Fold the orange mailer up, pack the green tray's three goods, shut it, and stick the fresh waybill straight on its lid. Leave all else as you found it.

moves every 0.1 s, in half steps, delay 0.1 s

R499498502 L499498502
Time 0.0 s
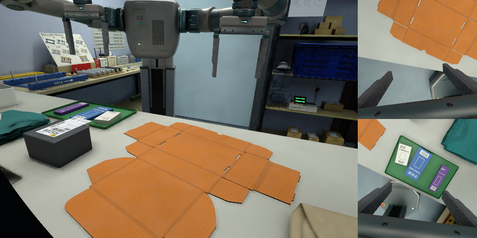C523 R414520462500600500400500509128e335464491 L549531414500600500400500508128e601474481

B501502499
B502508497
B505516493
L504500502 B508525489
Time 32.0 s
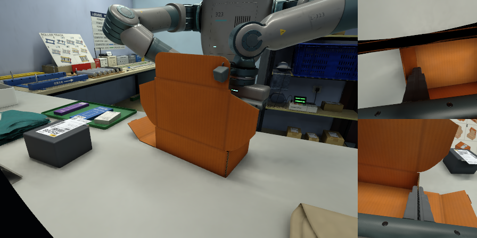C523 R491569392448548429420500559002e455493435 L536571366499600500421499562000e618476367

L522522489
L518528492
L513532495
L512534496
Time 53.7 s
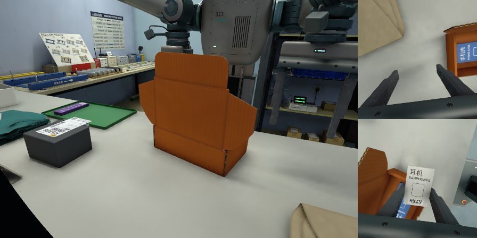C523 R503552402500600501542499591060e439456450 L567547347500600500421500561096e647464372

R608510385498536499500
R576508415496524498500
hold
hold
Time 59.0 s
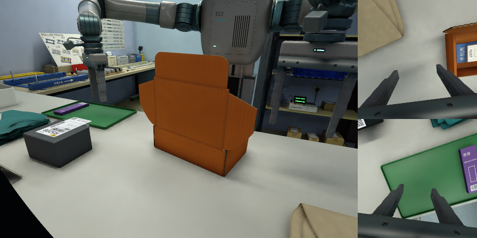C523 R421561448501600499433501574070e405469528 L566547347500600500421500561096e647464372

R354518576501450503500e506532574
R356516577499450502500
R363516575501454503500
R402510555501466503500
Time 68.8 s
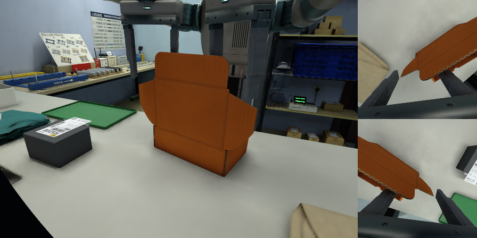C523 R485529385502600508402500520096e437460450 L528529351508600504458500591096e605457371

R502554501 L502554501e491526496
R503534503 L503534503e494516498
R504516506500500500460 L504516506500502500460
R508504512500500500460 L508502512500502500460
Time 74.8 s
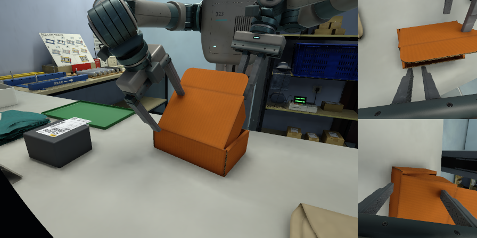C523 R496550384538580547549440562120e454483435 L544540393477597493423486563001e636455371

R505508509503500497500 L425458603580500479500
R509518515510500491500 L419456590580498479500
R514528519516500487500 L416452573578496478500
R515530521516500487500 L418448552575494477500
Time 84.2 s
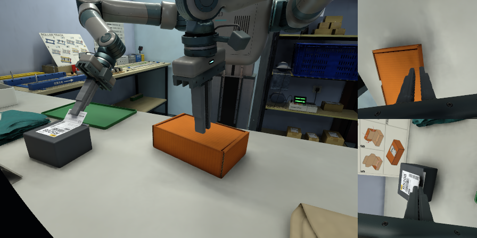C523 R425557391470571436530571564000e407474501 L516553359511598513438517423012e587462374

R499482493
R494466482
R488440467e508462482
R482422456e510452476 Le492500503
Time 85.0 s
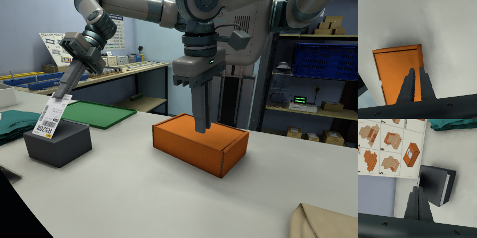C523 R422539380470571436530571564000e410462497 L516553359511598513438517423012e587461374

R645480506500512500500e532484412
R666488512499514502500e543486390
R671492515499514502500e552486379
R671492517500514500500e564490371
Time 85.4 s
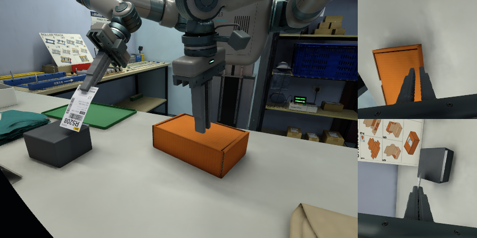C523 R447536381465571438535571562000e416459481 L516553359511598513438517423012e587461374

R671492517500514500500e582492361
R671492517500514500500e594492357
R672494517500514500500e607496356
R672492517500512500500e624502359
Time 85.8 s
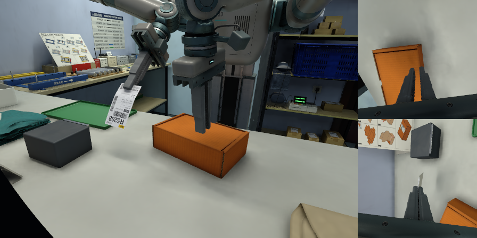C523 R474535384461571441540571558000e430458459 L516553359511598513438517423012e587461374

R671494517502512501500e636504364
R671492517502512501500e643506373
R672492519500514500500e666484382
R664494518500514500500e673462401
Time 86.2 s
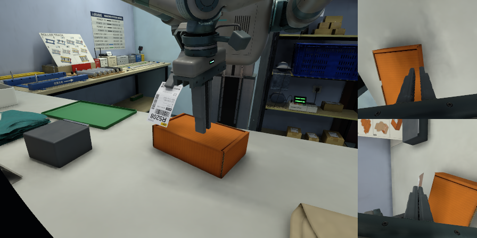C523 R502534386457571444544571556000e453457438 L516553359511598513438517423012e587461374

R618494514e637458436
R565496510
hold
hold
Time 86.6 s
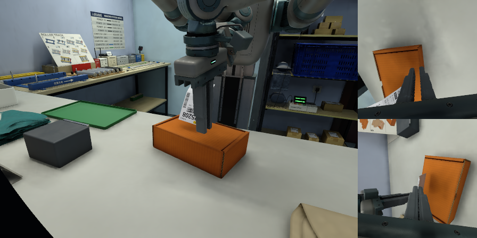C523 R517534388454570446545571554000e470452430 L517553359511598514438517423012e587461374

hold
R499498502
hold
hold
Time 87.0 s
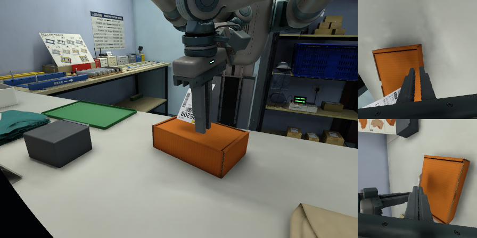C523 R517534388454571446546571554000e471452429 L516553359511598513438517423012e587461374

hold
R498498504
hold
hold
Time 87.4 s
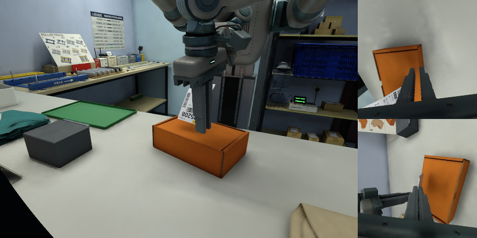C523 R517534388454571446546571554000e471452430 L516553359511598513438517423012e587461374

hold
R489520489
R479540476
R479548478
R489540489 L498500506
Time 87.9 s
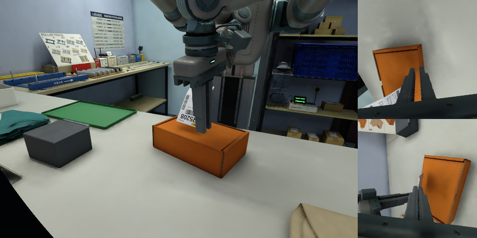C523 R515536386454571446546571554000e470454429 L516553359511598513438517423012e587461374

R504530506 L480502528494502504500
R513524516 L461506553490502509500
R520532525 L445508575486504514500
R523542529 L441510580483504515500
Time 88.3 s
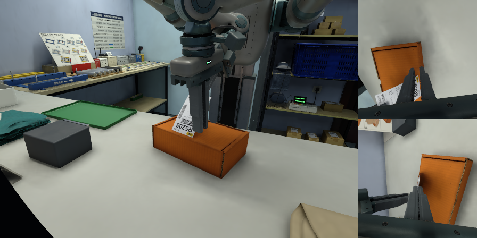C523 R515543386454571446546571554000e470459428 L513554363508599510437513423012e586460375

R521552528 L456520570480504516500e483480510
R518556525 L477532555480502516500
R516554520 L495540537
R514550514 L503538523494500508500
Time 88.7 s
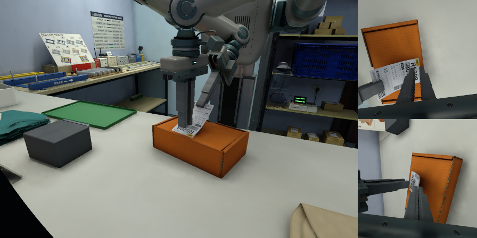C523 R518551390454571446546571554000e474467425 L506558374500600499435499424012e584456376

R509534510 L504534510
R506518507500500500512 L502530505
R508508512 L500520504
R514506519
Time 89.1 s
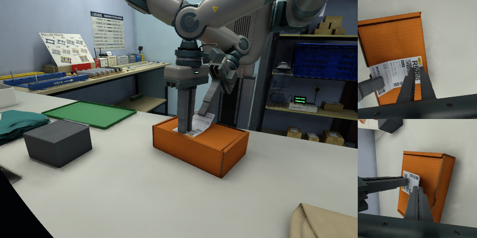C523 R520557391454571446546571554012e476471424 L506562375498600497435497424012e585458376

R519506523e520506493
R523502527e532486490 L501514503
R526492532e541466489 L501498503
R520478536503500499500e528458494 L507482509
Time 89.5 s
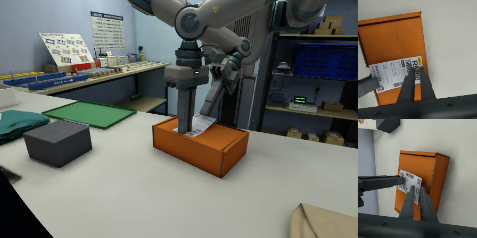C523 R523558395454571446546571554012e481470423 L506562375498600497435497424012e585458376

R488464556510500491500e470452516 L529486536
R449454576521500481500e398444547 L550494562
R419448592530502475500 L548512561
R405448599534500471500 L529522540
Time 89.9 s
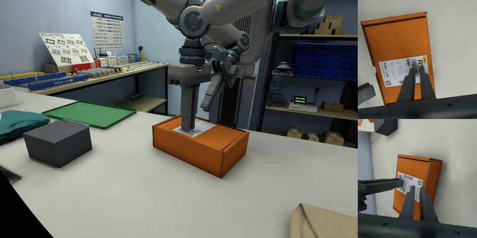C523 R520553404459577451549564558012e470461428 L511562381498600498435497424012e588455375

R402448600536500470500 L511520515
R402446600536500470500 L504510506
R404446601536500470500 L502496505
R408446596534500471500 L509482510
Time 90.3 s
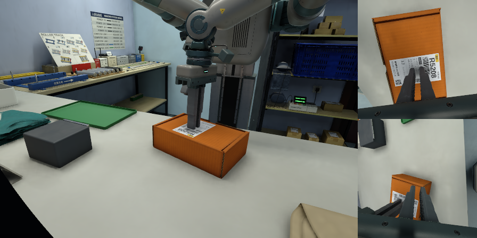C523 R506545418471589465557546568012e448454442 L513563384497600497435496424012e589455375

R436460571524500478500 L530486536e510482502
L551496560e519474501
R491490516 L550514557e513490499
L534524533e503506497
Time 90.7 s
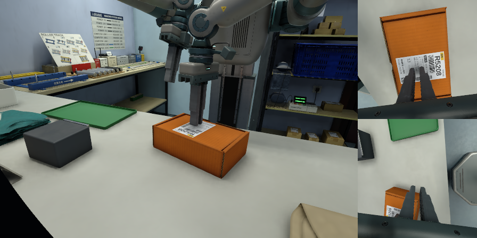C523 R494538431484596479562527574012e427451466 L518562390498600497435496424012e592451375

L517520511e497516497
L507510505
L507496505
L511476500501504498500
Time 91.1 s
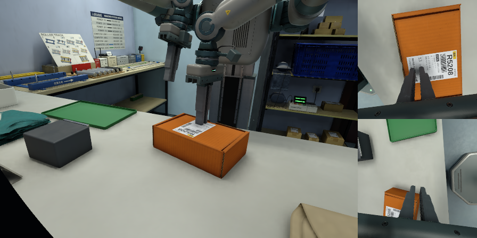C523 R493538431484597480562526574012e426451466 L520563392497600497435496424011e592451375

L531438478503520497500
L557404452504542500500
L584396429507556503500
L603410413507562509540e662486485
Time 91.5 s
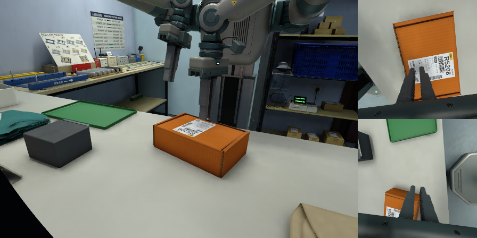C523 R493538430484597480562526574012e427451466 L524556389498600499428498430012e598448374

L614426402508564512540e673502489
L619436400508564516536e675518497
L618438397508564516500e667528504
L613442404508560516500e645532510
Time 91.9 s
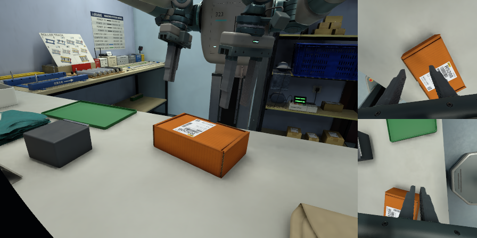C523 R494538430484597480562526574012e426451466 L541542374492600505409495459060e626446372

Re498510499 L582458432506544511500
L547476465
hold
hold
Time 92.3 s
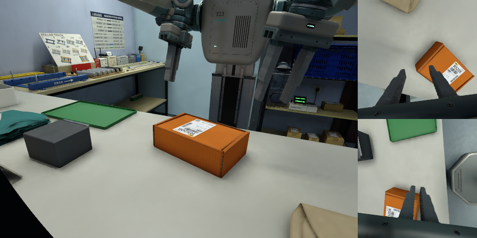C523 R494538430483597480562526574012e426451466 L556535362486598512402488485060e646451374

L499498502
hold
hold
hold
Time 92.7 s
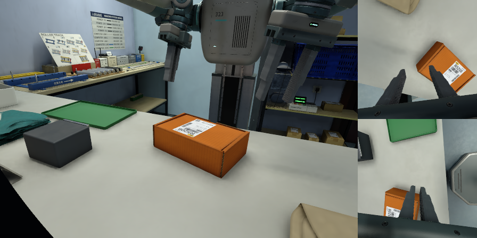C523 R494538430483597480562526574012e426452466 L556535361487598512402489486060e646451374

L499498502
hold
hold
hold
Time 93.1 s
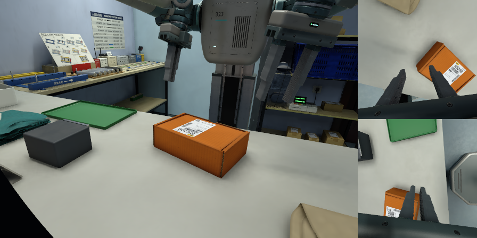C523 R494538430483597480562526574012e426452466 L556535361487598512402489486060e646451374

hold
hold
hold
hold
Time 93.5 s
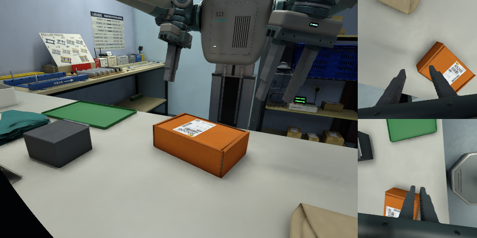C523 R494538430483597480562526574012e426452466 L556535361487598512402489486060e646451374

done
